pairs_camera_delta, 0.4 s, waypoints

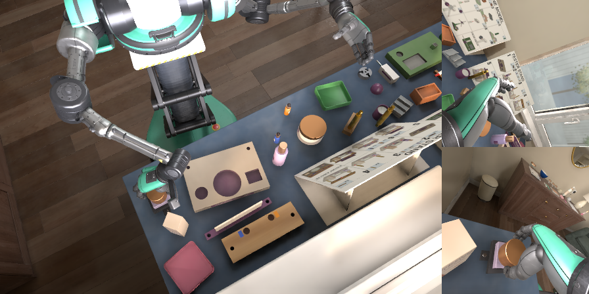R -208 148 995, 5 41 91, -100 10 0, 64, tips 15 8 125, 24 88 126, 6 87 125, -10 40 66, -21 39 59. L 391 -297 913, -43 75 -49, -86 -52 -4, 96, tips 15 12 123, 21 -106 124, 4 -106 125, -13 -107 122, -28 -104 102. Base. Camera 1026, -5 -41 -91

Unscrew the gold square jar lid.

R: position x=-1 y=+0 z=+0 rotation rx=+0.4 ry=+0.8 rz=+1.7 grip=-2 thumb thumb_x=+0 thumb_y=+2 thumb_z=+0 index index_x=+0 index_y=-4 index_z=+0 middle middle_x=+0 middle_y=-4 middle_z=+0 ring ring_x=+0 ring_y=+0 ring_z=+0 little little_x=-1 little_y=+0 little_z=+0 | L: position x=+0 y=-1 z=+0 rotation rx=-0.1 ry=+0.1 rz=+0.0 | base forward=+0 left=+0 turn_left=+0.0
